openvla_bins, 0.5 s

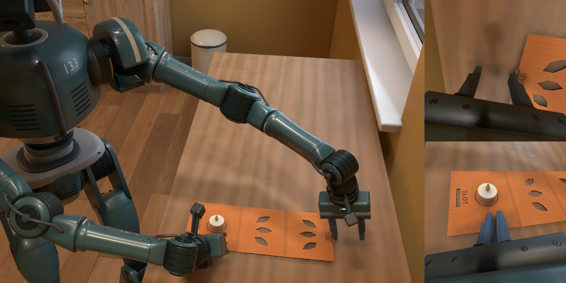R 8 236 1103, 34 5 94, 93 -17 -33, 7. L 327 222 1108, 25 80 55, -94 5 35, 51. Base. Camera 1717, -1 -79 -61

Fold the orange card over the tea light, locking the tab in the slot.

128 128 128 128 128 128 20 128 115 120 69 131 149 121 128 128 128
